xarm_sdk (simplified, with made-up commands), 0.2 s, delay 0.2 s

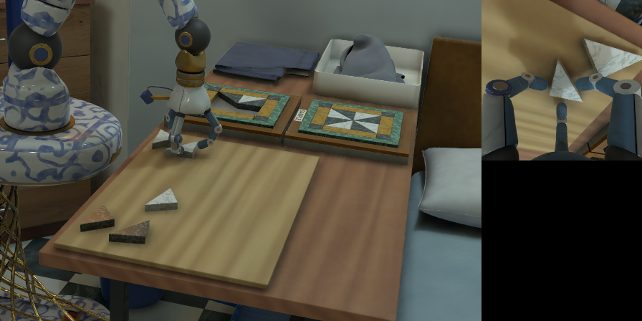R 384 56 30, -1 0 -100, 15 99 0, 47, tips 0 -32 133, 27 16 133, -27 15 133. Base. Camera 831 -1498 723, -19 90 -40, 97 24 7
arm.set_servo_cartesian([383.7, 56.0, 29.9, 179.9, -0.5, 171.2])
arm.set_gripper_position(280)
arm.move_thumb(0.0, -31.6, 133.2)
arm.move_index(27.2, 15.7, 132.8)
arm.move_middle(-27.2, 15.5, 132.8)
base.move(0.0, 0.0, 0.0)

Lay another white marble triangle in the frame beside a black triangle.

arm.set_servo_cartesian([383.7, 56.1, 25.0, 179.9, -0.4, 171.2])
arm.set_gripper_position(105)
arm.move_thumb(0.0, -19.4, 133.2)
arm.move_index(15.8, 9.4, 132.9)
arm.move_middle(-15.9, 9.4, 132.8)
base.move(0.0, -0.1, 0.0)
